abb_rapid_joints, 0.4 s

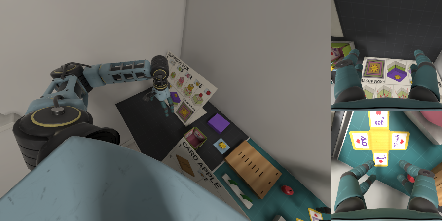R joints 70 92 -102 85 95 -59 -111, 338 -580 78, 0 1 -100, -20 98 1, 50, tips 19 -33 131, 19 33 131, -19 33 131, -19 -33 131. L joints 56 63 -63 123 -105 95 126, 395 231 191, 0 0 -100, 34 94 0, 112, tips 19 66 131, 19 -66 131, -19 -66 131, -19 66 131. Torso joints 780. Base. Camera 112 35 665, 46 28 -84, 52 -86 0
T_ROB_R: MoveAbsJ [70.2,92.5,-101.8,84.5,94.9,-58.6,-111.3], vmax, fine, tool0;
T_ROB_R: g_MoveTo 49.5;
T_ROB_R: Set_thumb [18.6,-32.9,130.9];
T_ROB_R: Set_index [18.6,32.8,130.8];
T_ROB_R: Set_middle [-18.6,32.8,130.7];
T_ROB_R: Set_ring [-18.6,-32.7,130.9];
T_ROB_L: MoveAbsJ [55.8,62.8,-62.9,123.1,-104.9,94.7,126.1], vmax, fine, tool0;
T_ROB_L: g_MoveTo 111.7;
T_ROB_L: Set_thumb [18.7,66.2,131.3];
T_ROB_L: Set_index [18.6,-66.4,130.9];
T_ROB_L: Set_middle [-18.6,-66.2,131.2];
T_ROB_L: Set_ring [-18.6,66.2,131.0];
Set_torso [780.3];
Set_base [0.0,0.0,0.0];

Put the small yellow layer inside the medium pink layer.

T_ROB_R: MoveAbsJ [69.3,91.0,-101.9,79.3,97.3,-58.0,-114.2], vmax, fine, tool0;
T_ROB_R: g_MoveTo 49.4;
T_ROB_R: Set_thumb [18.6,-32.0,131.3];
T_ROB_R: Set_index [18.6,33.2,130.8];
T_ROB_R: Set_middle [-18.6,33.6,130.7];
T_ROB_R: Set_ring [-18.6,-33.4,131.0];
T_ROB_L: MoveAbsJ [55.8,62.7,-62.9,123.1,-104.9,94.8,126.2], vmax, fine, tool0;
T_ROB_L: Set_thumb [18.6,66.3,131.1];
T_ROB_L: Set_index [18.6,-66.3,131.0];
T_ROB_L: Set_middle [-18.6,-66.3,131.1];
T_ROB_L: Set_ring [-18.6,66.1,131.1];
Set_base [0.0,0.1,0.0];
